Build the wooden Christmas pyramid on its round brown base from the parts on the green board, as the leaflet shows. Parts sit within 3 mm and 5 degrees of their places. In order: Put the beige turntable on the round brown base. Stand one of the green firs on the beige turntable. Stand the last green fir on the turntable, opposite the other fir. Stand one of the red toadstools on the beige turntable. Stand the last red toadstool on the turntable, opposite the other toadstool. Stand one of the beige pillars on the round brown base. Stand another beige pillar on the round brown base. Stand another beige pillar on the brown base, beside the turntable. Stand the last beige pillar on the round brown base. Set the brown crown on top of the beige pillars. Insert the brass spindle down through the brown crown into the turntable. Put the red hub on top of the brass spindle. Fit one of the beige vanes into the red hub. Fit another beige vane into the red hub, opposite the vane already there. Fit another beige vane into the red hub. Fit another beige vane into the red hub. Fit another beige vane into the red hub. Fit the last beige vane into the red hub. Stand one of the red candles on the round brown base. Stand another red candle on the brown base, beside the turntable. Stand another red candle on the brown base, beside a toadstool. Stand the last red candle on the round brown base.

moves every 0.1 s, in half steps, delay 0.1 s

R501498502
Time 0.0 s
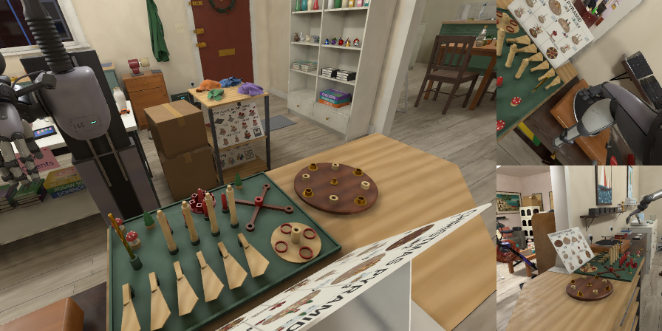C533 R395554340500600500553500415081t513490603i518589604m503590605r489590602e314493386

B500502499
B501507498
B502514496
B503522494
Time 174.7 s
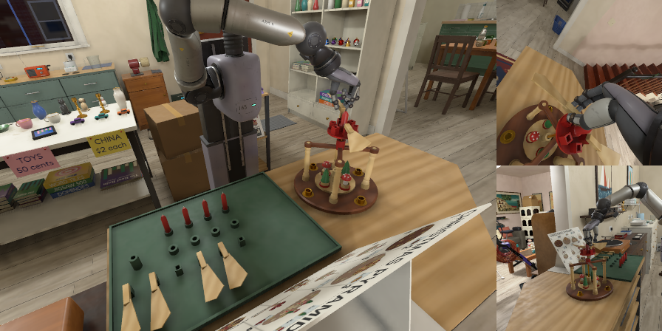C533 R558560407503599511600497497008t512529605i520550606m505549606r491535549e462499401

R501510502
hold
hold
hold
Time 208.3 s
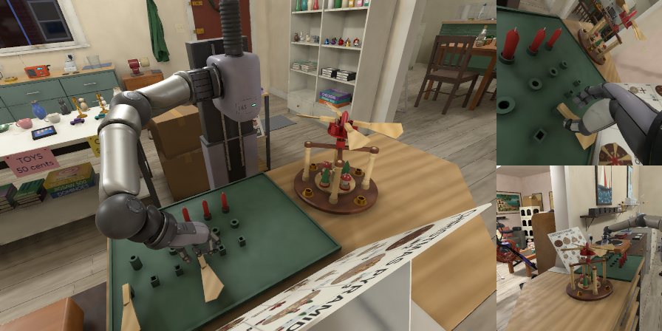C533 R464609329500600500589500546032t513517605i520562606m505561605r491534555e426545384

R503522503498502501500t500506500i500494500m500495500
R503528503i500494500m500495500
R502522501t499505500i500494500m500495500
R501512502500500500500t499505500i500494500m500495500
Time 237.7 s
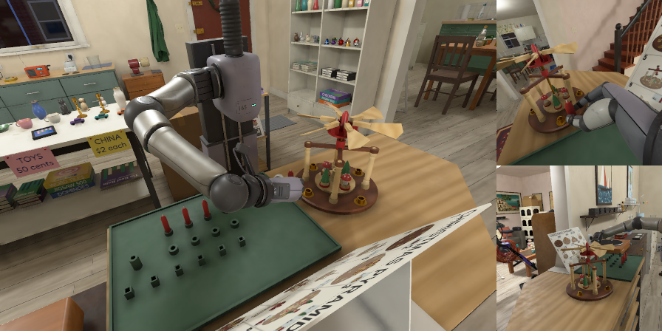C533 R525590363526549583595501470004t512526605i513548606m505537558r492535551e439549380

R644544498499526498500
R641548518499524498500
R636548534499522498500
R621540547498516501500
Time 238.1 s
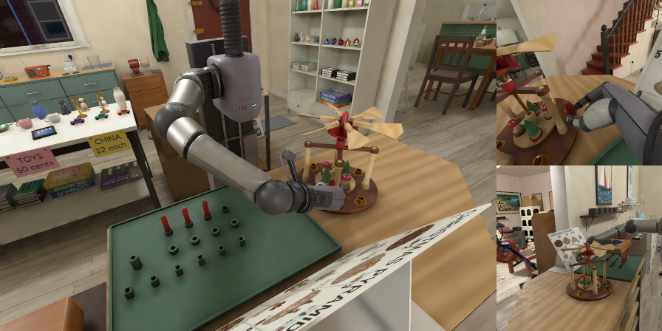C533 R550598364538548579590500457004t512526605i513548606m505537558r492535551e455554379

R603532550498512501500
R580522544
R559516534
R538508522
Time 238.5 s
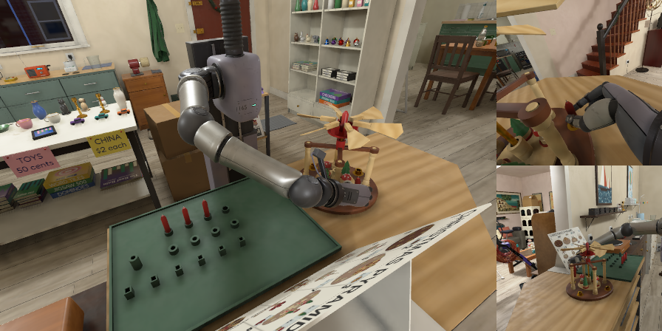C533 R566602371541549577588500452004t512526605i513548606m505537558r492535551e465557381

R526504515
R513502509
hold
hold
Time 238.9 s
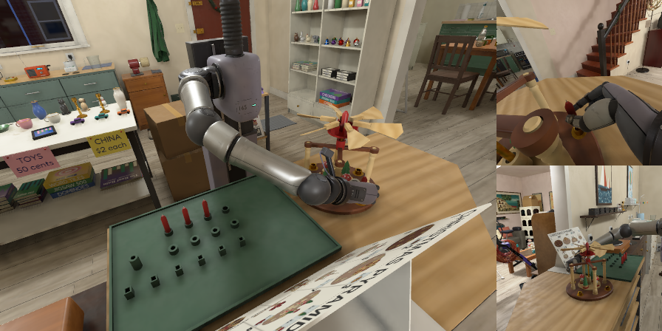C533 R569603373542549577588500452004t512526605i513548606m505537558r492535551e468558381

hold
R502502501504500507500
R506504498508500512500
R506506498
R504508499
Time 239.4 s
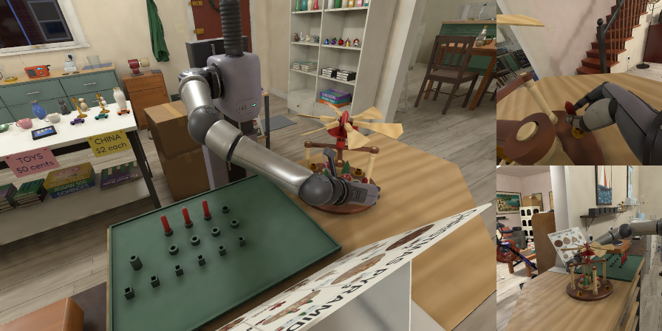C533 R569604372539548578588506452004t512526605i513548606m505537558r492535551e470557382

R501510502501500502500
R499512502
R499514504
R501514502
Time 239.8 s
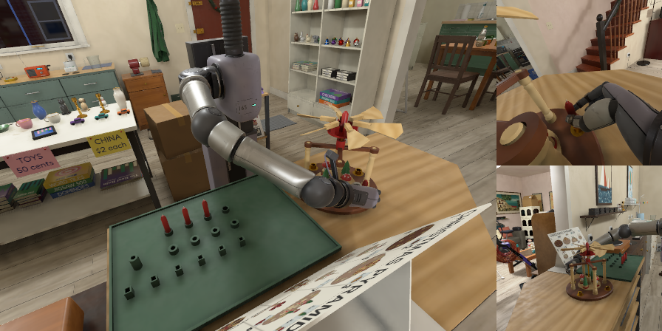C533 R569606372539548578588507452004t512526605i513548606m505537558r492535551e471558382

R501512502
R501508502
hold
hold
